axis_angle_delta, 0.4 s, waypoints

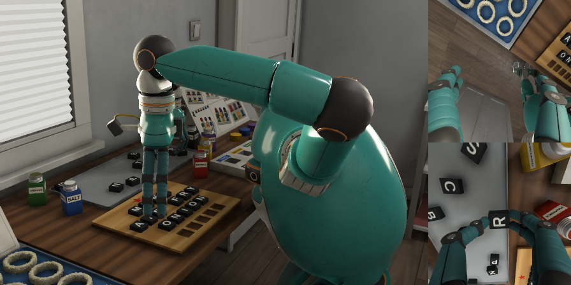R 399 -333 73, 0 0 -100, -87 49 0, 31, tips 0 -25 145, 12 23 146, -12 23 146. L 372 402 258, 0 0 -100, 0 -100 0, 126, tips 0 75 145, 12 -74 147, -12 -74 147. Base. Camera 293 1153 606, -2 -95 -32, -100 2 2

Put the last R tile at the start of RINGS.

right position: -1.6 11.0 3.1; rotation: 0.05 0.81 0.58 0.2; gripper: 1.7; thumb: 0.0 1.0 -0.3; index: 0.0 -0.8 -0.2; middle: 0.0 -0.8 -0.2
left position: 0.0 0.0 0.0
base: 0.0 0.0 0.0
